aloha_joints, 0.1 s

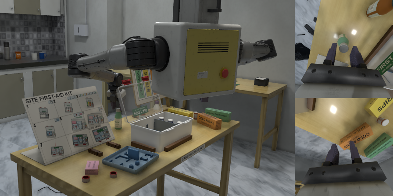R joints 96 81 -120 121 78 -68 -19, 368 -424 178, 0 1 -100, 87 -50 0, 32. L joints 78 18 -102 79 79 -58 8, 589 24 133, 15 -22 -97, -83 -55 0, 39. Torso joints 407. Base. Camera -896 827 588, 81 -54 -23, -55 -83 3
[1.355, 0.319, -1.772, 1.373, 1.378, -1.010, 0.131, 0.42, 1.670, 1.421, -2.102, 2.108, 1.357, -1.191, -0.324, 0.34, 0.407, 0.000, 0.000, 0.000]

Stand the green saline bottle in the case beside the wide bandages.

[1.333, 0.302, -1.774, 1.341, 1.367, -0.995, 0.121, 0.42, 1.670, 1.421, -2.102, 2.108, 1.357, -1.191, -0.324, 0.34, 0.407, 0.000, 0.000, 0.000]
